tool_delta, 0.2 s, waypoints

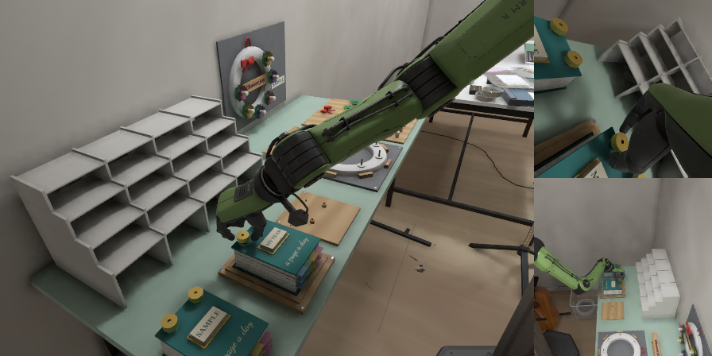R -70 438 495, -1 96 29, -100 -3 6, 17, tips 14 24 125, 15 69 126, 6 43 72, -10 40 65. Base. Camera 518, -3 53 85, 100 5 0

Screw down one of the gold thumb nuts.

R500499500500498497499t500500500i500498500m500500502r500501501 B500500500
